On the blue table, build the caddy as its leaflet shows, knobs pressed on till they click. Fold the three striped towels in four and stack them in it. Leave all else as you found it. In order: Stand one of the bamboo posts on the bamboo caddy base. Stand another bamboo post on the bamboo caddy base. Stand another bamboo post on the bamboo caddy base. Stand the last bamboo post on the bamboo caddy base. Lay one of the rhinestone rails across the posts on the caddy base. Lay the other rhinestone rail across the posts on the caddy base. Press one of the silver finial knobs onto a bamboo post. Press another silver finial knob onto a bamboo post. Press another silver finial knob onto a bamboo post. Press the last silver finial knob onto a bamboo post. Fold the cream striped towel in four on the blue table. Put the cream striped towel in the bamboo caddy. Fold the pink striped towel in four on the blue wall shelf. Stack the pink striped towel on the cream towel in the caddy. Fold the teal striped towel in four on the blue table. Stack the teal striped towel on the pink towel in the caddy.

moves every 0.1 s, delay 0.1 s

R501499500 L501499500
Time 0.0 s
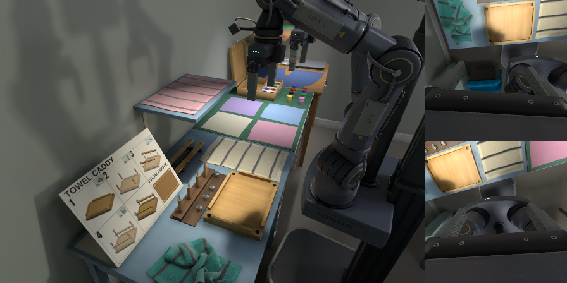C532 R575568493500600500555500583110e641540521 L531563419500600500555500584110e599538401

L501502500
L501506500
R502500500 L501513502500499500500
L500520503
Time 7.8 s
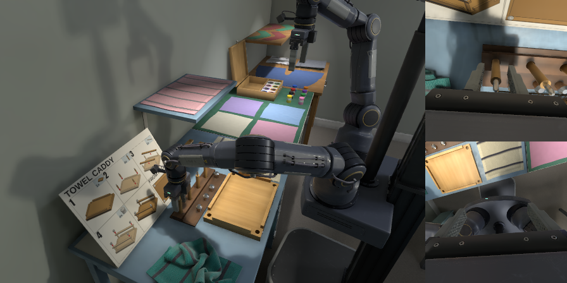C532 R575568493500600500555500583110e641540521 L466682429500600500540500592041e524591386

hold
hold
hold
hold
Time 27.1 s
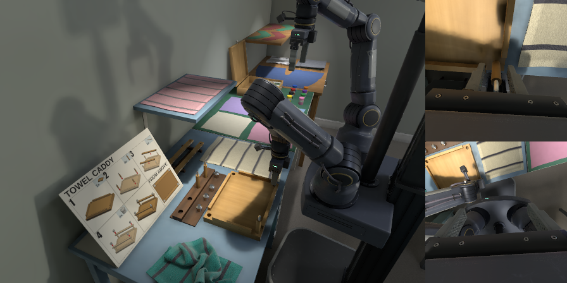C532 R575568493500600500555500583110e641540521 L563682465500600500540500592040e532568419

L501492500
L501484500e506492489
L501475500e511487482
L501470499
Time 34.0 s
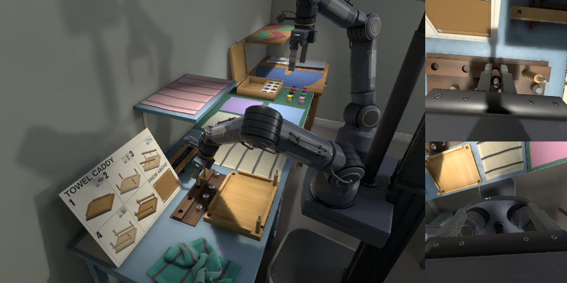C532 R575568493500600500555500583110e641540521 L479673463466593515540500592015e529577396

L508484481e515486485
L510490473e517487481
L512496467
L512500461
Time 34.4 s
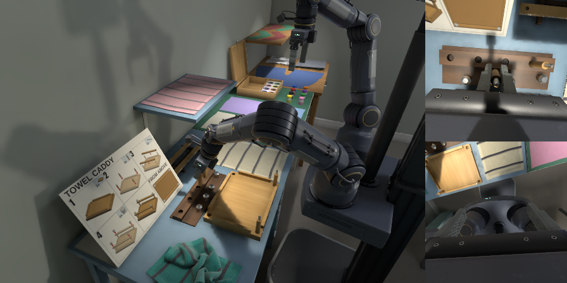C532 R575568493500600500555500583110e641540521 L482667453466593515540500592015e535571390

L512500458
L512499459
L511499464
L509502472
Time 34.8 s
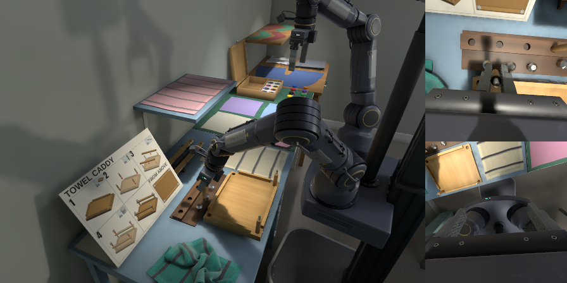C532 R575568493500600500555500583110e641540521 L487667436466593515540500592015e545565381

L508504479
L507509484
L506513487
L504513490e497506494
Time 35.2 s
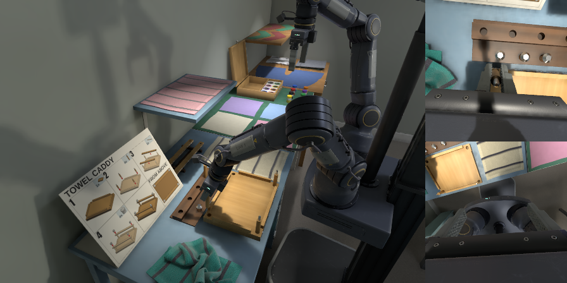C532 R575568493500600500555500583110e641540521 L490671427466593515540500592015e550563377

L503509494
L503505496
hold
hold
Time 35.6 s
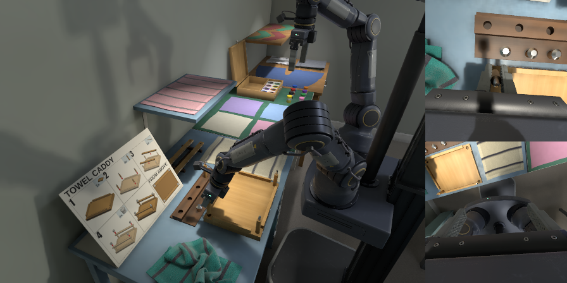C532 R575568493500600500555500583110e641540521 L491674425466593515540500592015e549565376

hold
L501501500
L501503500
L501504501
L502505501
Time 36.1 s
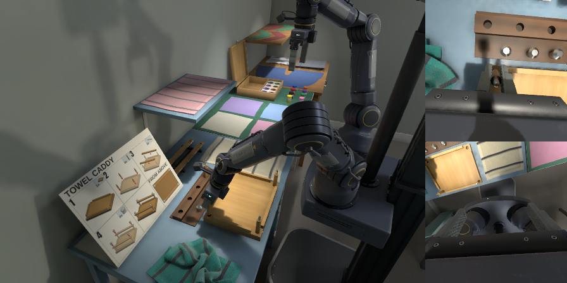C532 R575568493500600500555500583110e641540521 L491675424466593515540500592015e549565376

L502505500
L502505500
L501503500
L501503500
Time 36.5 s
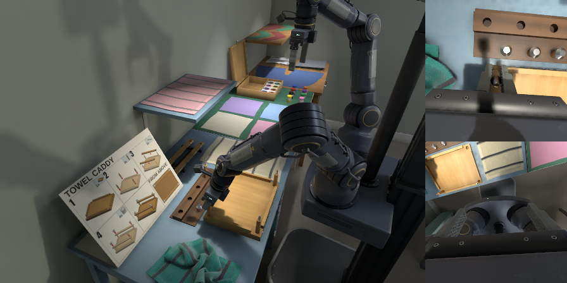C532 R575568493500600500555500583110e641540521 L491678425466593515540500592015e547566376

hold
hold
hold
L501500500
L501502500
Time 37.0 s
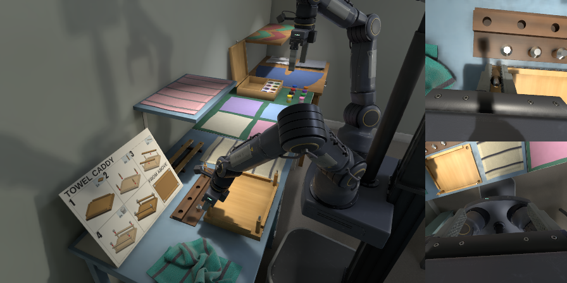C532 R575568493500600500555500583110e641540521 L491679425466593515540500592015e547567376

L501504500
L501505500
L501506500
L501506500
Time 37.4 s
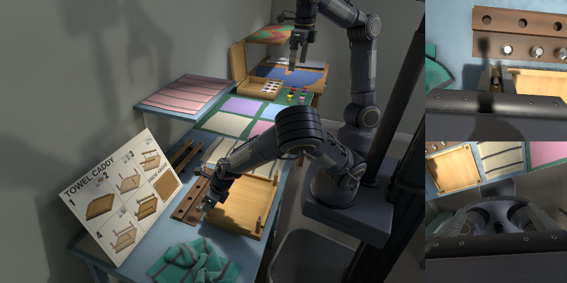C532 R575568493500600500555500583110e641540521 L491681425466593515540500592015e545568377

L501504500
L501505500
hold
hold
L501503500
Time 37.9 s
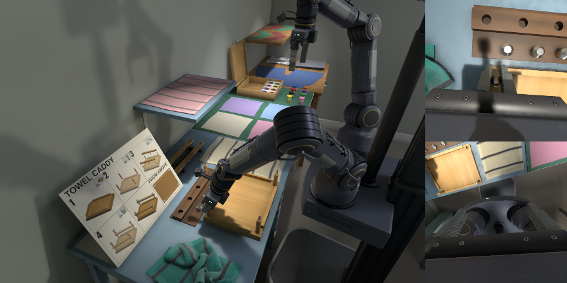C532 R575568493500600500555500583110e641540521 L491681425465593515540500592015e544568377

L501501500500500500510
L501500500
L501499500501500500516
hold
L501498500
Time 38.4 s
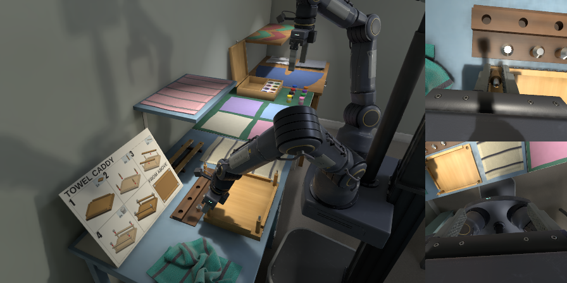C532 R575568493500600500555500583110e641541521 L491682425466593515540500592027e545568377

hold
L502498500499500500509
hold
L501498500
